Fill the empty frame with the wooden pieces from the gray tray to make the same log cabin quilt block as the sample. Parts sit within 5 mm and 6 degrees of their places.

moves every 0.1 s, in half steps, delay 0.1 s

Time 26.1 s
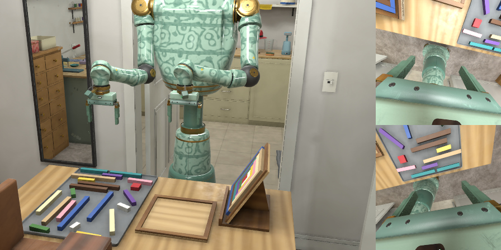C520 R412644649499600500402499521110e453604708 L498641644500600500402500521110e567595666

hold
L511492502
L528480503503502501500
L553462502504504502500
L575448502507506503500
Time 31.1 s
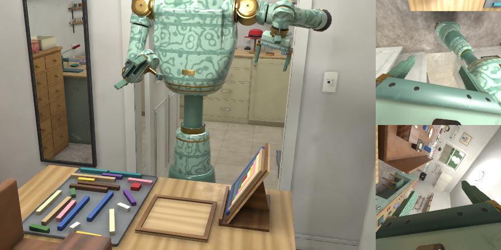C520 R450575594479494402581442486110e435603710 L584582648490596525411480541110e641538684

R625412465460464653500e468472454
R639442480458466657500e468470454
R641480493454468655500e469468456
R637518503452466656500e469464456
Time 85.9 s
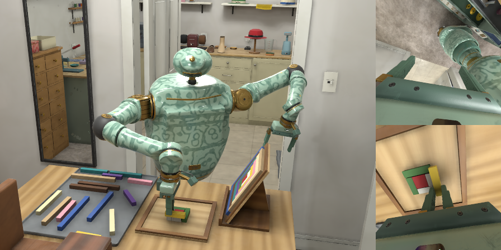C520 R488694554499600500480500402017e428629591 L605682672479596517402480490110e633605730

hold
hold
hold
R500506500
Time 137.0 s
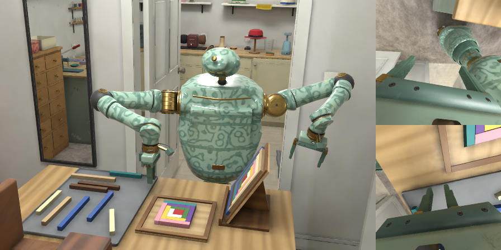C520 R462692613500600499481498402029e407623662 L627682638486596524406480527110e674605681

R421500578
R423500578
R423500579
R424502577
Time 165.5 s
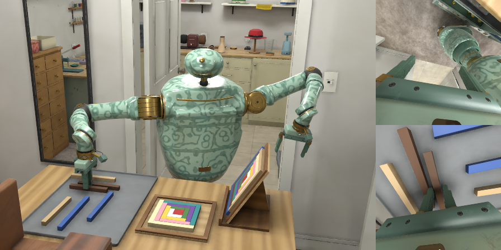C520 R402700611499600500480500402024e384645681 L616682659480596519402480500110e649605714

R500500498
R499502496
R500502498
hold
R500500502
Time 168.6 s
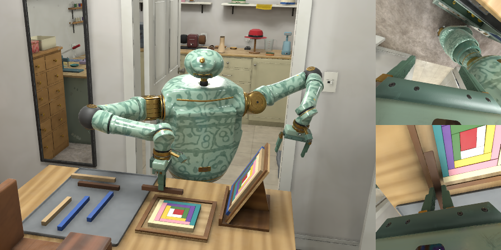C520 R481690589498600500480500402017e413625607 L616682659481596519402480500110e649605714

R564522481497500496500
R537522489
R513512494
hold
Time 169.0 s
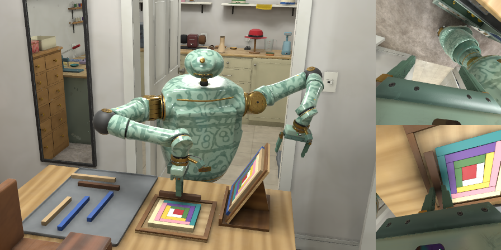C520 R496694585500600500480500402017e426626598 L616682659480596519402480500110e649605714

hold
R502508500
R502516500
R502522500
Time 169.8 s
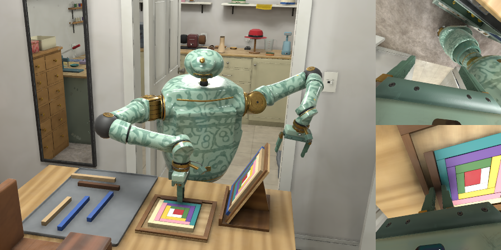C520 R496699584500600500480500402017e427629598 L616682659480596519402480500110e649605714

hold
hold
R498500500500500500512
hold
hold
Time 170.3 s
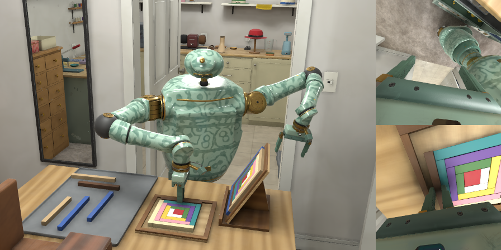C520 R496699584500600499480499402029e427630598 L616682659480596519402480500110e649605714

hold
R498488502
R493470505
R469462512
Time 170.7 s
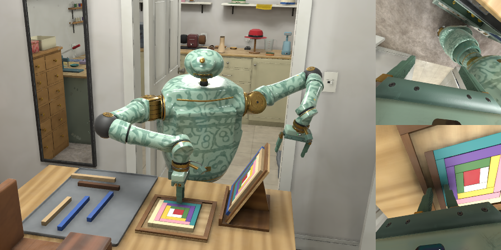C520 R496698584500600499480499402029e427629598 L616682659480596519402480500110e649605714

R435468525
R410480535
R400490540
R397496540502500502500
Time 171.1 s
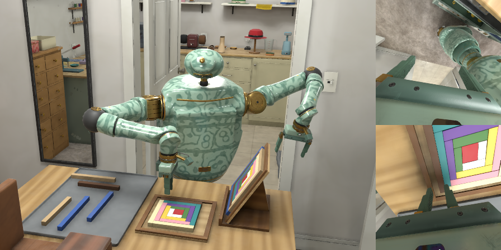C520 R479692590500600499480499402029e410626609 L616682659480596519402480500110e649605714

R395500541
R395500541
R395500543
R397500540
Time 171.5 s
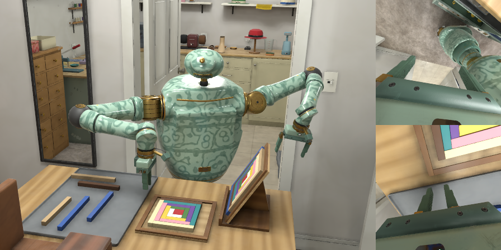C520 R458692599500600500480500402029e393630629 L616682659480596519402480500110e649605714

R395500541
R397500540
R397500540
R397502540
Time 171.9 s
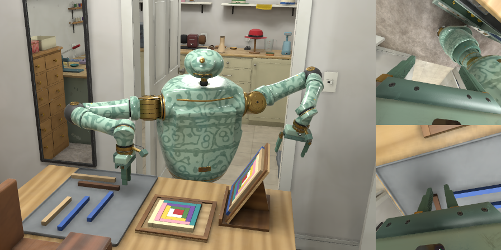C520 R437692607500600500480500402029e383635656 L616682659480596519402480500110e649605714

R395502541e492528622
R397504540e503530611
R400506538e510530604
R419518531e512524575
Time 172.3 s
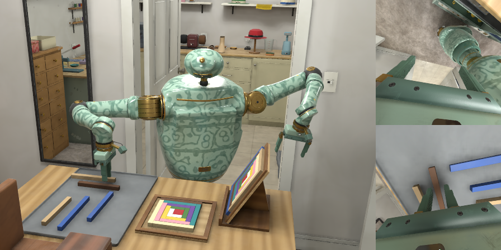C520 R416693615500600500480500402029e383641680 L616681659480596519402480500110e649605714

R448536519e510522545
R473540510e507518521 Le498500500
R490534503
R498520502
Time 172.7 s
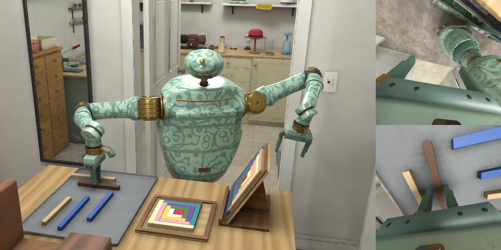C520 R409700618500600501480501402029e385645686 L616681659480596519402480500110e649605714

R500510500
hold
hold
hold
R500498502500500500481
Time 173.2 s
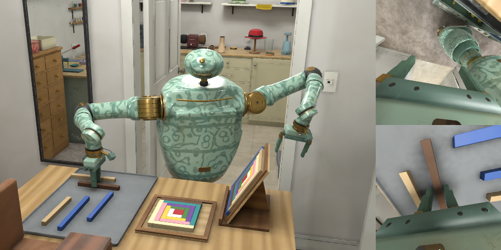C520 R409701618499600501480500402029e385645686 L616682659480596519402480500110e649605714

hold
hold
hold
R500488500
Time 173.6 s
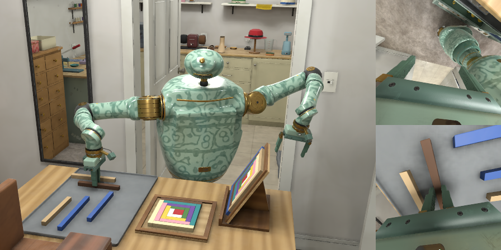C520 R409701618499600501480500402017e385645686 L616682659480596519402480500110e649605714

R500468500500500500493
R515452492500508500500
R540448480500522500500e488470457
R566456467500532500500e486470429
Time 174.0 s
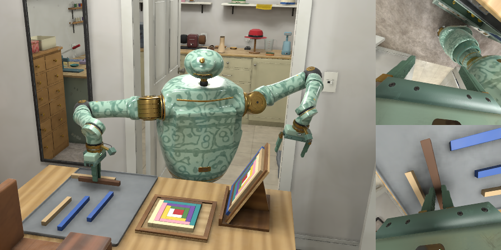C520 R412693616499600500473500404017e384641682 L616682659480596519402480500110e649605714

R583474456500536500500e489470403
R591492453502538500500e495474390
R592498453500538498500
R594498453500538498500
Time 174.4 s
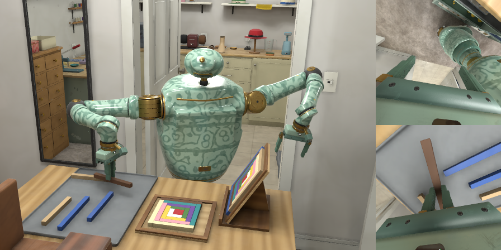C520 R430690607499600501449500414017e383635660 L616682659480596519402480500110e649605713

R596498452500538498500
R592500453500538498500
R592500451498540500500
R594498451498540500500
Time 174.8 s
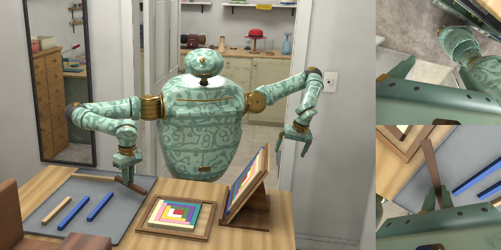C520 R450690597499600501427500432017e390632635 L616682659481596519402480500110e649605713

R594498451500538498500e561480399
R594498451500538498500
R592498451498538498500
R592500451498540500500
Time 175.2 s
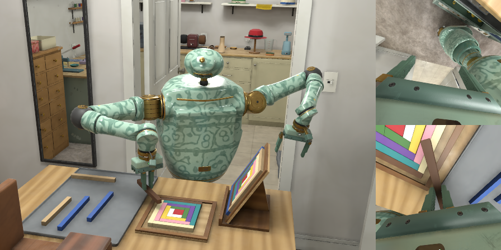C520 R469689587499600501411500454017e404628615 L616682659481596519402480500110e649605713

R594498451498540498500
R594498449498538498500
R594498449498538498500
R592498449498540500500
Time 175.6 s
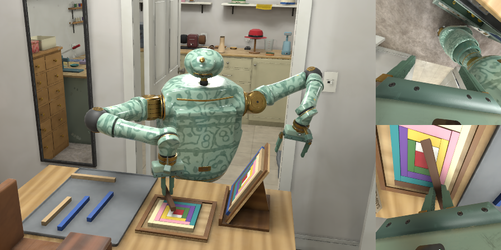C520 R489690577499600501402500480017e422625601 L616682659481596519402480500110e649605713

R592498449498540498500
R590502449498538498500
R590508451498538498500
R577514457498532498500
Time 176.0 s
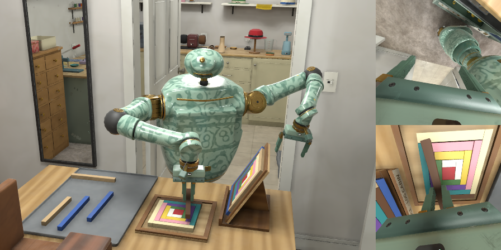C520 R508690567500600502400500508017e442624593 L616682659481596519402480500110e649605713

R552522469498522498500
R526522482498514498500
R507512491
R499502496498502500500
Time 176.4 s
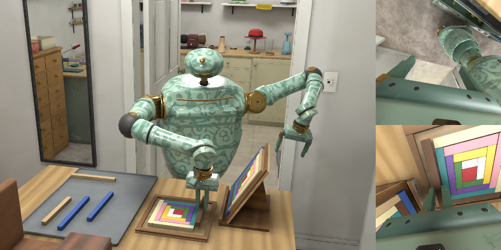C520 R516694563501600501402500519017e451626591 L616682659480596519402480500110e649605713

hold
hold
R498506500
R498514500498500500500
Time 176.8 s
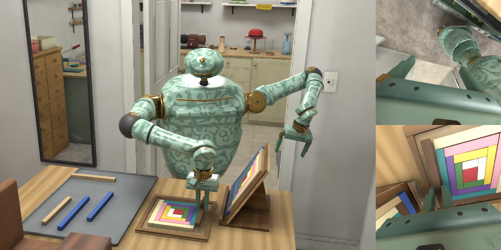C520 R516695562500600501402500520017e451626591 L616682659480596519402480500110e649605714

R498520500
R498520500
R498514500
R496508501
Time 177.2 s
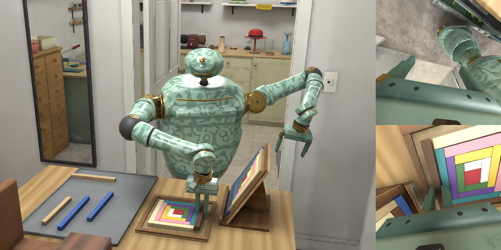C520 R515699562500600500402500520017e451629591 L616682659480596519402480500110e649605714

hold
hold
hold
R500498500500500500512
hold
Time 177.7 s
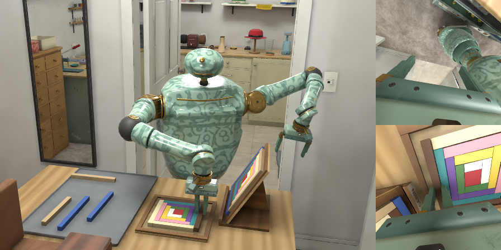C520 R515699562500600500402500520017e451629591 L616682659480596519402480500110e649605714

hold
hold
R496490503
R490472503
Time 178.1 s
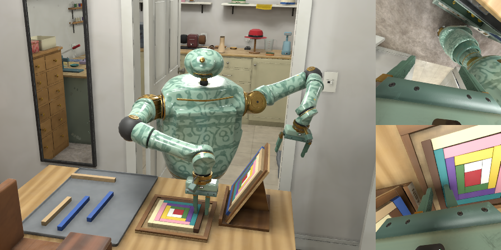C520 R515698562500600500402500520029e450629591 L616682659480596519402480500110e649605714

R466462503
R428466504
R398480508
R388490509502502500500
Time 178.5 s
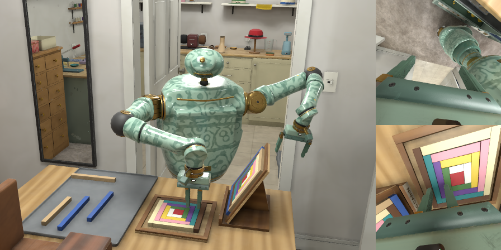C520 R502692563500600499402500520029e438625594 L616682659480596519402480500110e649605714

R386496510
R388500509
R388500507
R386500508500502502500
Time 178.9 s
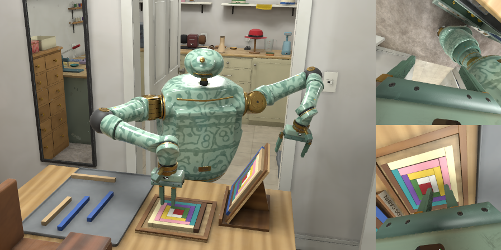C520 R479692565501600500402501520029e418626603 L616682659480596519402480500110e649605714

R386500508
R386500508
R388498509
R386498508
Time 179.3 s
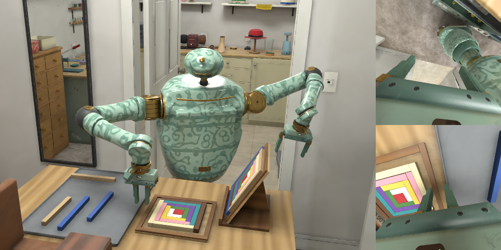C520 R456692567500600500402500521029e403628615 L616682659480596519402480500110e649605714

R386500508
R388502507500502500500
R388500509
R388498509
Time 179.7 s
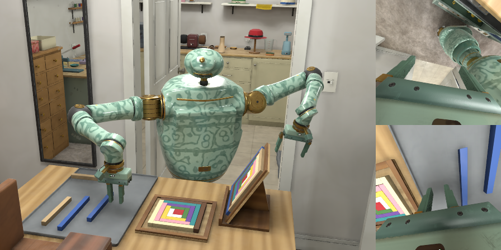C520 R432692568501600500402501522029e393631629 L616682659480596519402480500110e649605714

R388500507
R390500507500502502500
R390500507
R390500507
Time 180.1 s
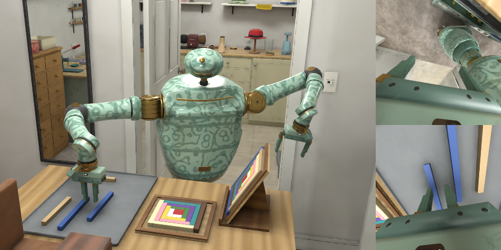C520 R412692570501600500403501523029e389632637 L616682659480596519402480500110e649605714

R390502507
R392506507
R412518508
R444534506
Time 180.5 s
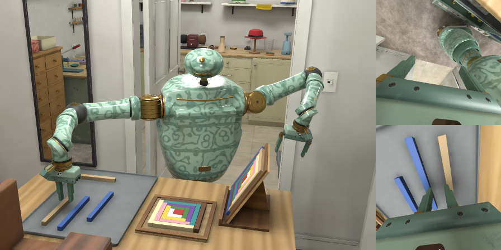C520 R387694572501600500403501523029e386633643 L616682659480596519402480500110e649605714

R474540502
R490534499498502502500
R498520500
R500508500
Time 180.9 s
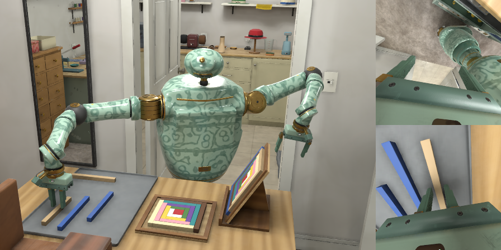C520 R384701572500600500403500523029e386634643 L616682659480596519402480500110e649605714

hold
R502500500
hold
R500500502500500500481
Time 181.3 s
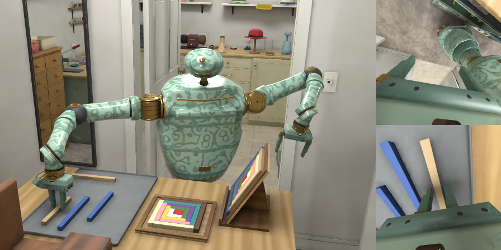C520 R384701572500600500403500523029e387634643 L616682659480596519402480500110e649605714

hold
hold
hold
R500488500500500500493
R500466500
